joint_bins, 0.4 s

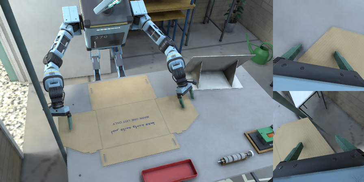R joints 97 32 -48 49 -131 60 38, 779 -405 14, 57 -3 -82, -41 -87 -26, 110. L joints 102 28 -56 46 -141 69 49, 773 407 18, 47 26 -84, 55 -84 5, 110. Torso joints 312. Base. Camera 1626 -222 1108, -67 21 -71, 27 96 3

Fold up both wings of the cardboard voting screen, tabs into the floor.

127 128 128 132 126 129 132 255 129 130 128 136 127 134 132 255 128 128 128 128
